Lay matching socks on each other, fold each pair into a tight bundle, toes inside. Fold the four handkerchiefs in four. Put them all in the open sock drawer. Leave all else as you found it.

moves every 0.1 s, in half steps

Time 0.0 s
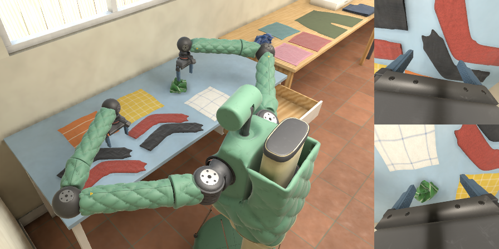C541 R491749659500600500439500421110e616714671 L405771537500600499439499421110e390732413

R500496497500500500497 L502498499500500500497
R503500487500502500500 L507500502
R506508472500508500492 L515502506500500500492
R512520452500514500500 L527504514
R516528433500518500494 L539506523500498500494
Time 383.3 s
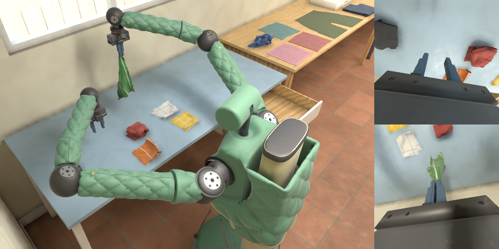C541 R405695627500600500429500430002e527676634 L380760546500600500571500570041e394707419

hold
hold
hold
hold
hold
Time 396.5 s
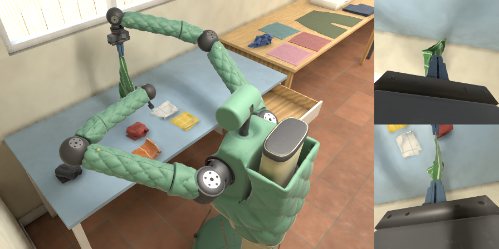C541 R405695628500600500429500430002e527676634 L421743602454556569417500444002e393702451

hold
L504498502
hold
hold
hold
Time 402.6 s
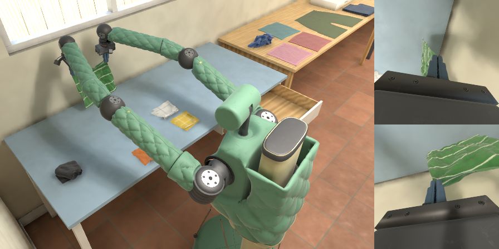C541 R369727667482597518429500430002e501698625 L329726627482597518432475569002e416703519

hold
hold
hold
hold
hold
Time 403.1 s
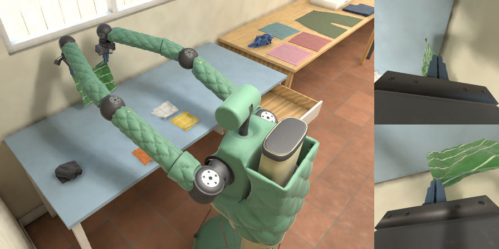C541 R369726667482597518429500430002e501697625 L329726627482597518432474569002e416703519

hold
hold
hold
hold
hold
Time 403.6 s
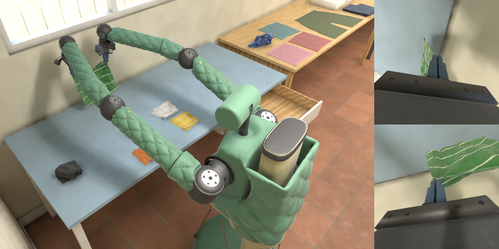C541 R369727667482597518429500430002e501697625 L329726627482597518432475569002e416703519

R507510497 L508512491
R511526494 L511528488
R517546489 L515546483501502502500
R523556481 L519554479e466526455
R531556472 L527554470504500502500e459522440
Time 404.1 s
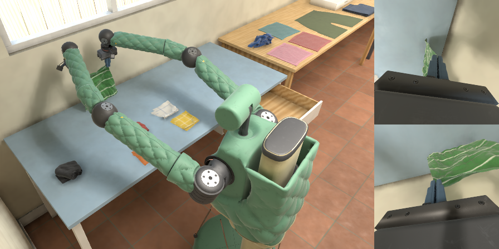C541 R372736665482597518429500430002e507699632 L331735625481596519433474569002e408704507

R536548466499500498500 L536546466
R541546462 L543546458501500502500
R540544460 L544546459501502502500
R540546460497500500500 L541546462
R540546460496500498500 L538546461503500500500e478522456
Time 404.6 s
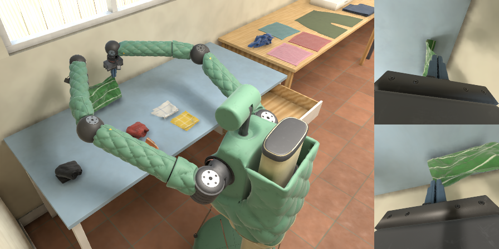C541 R381748655482597518429500430002e518700642 L341747615479596521433471568002e398706485

R542546463 L540546460e482516458
R541544462497500497500 L543544460501500502500e483520457
R543542460497500497500 L543542460501500502500e484524461
R541544459 L541544459501500502500
R543544460497500497500e508518514 L541544459501500502500
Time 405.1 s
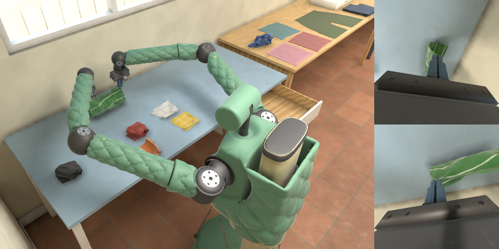C541 R391761645484597516428500430002e526702649 L350760605478595522433468568002e393707469

R540542460e506516511 L541542462501502502500
R541542462496500498500e507520512 L541540462503502500500
R541542462495500497500 L540542460503500500500
R541542462 L543544460503500503500
R541542459496500495500 L543544460e492520471
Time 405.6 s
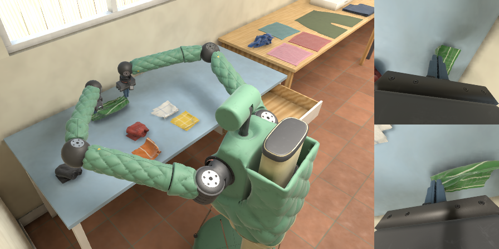C541 R401772635487598514428500430002e532703653 L360772595476594524434466567002e390711455

R541542459 L541542462501500502500e493518472
R543542460495500497500 L543540460501500502500e493522472
R545542461495500497500 L544542459501500502500e495520471
R544540459495500497500 L544538459501500502500
R543536458496500495500 L544536459501500502500
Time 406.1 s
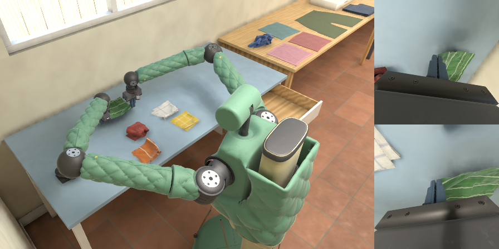C541 R411784624490599510428500430002e536706656 L370783585474593526435463566002e389713444

R546538458495500494500 L545538456
R544540459495500494500 L543540458501500502500
R540540463492500493500e494524505 L540540463
R526538474492500493500 L530538476
R512532490493500495500 L514532489
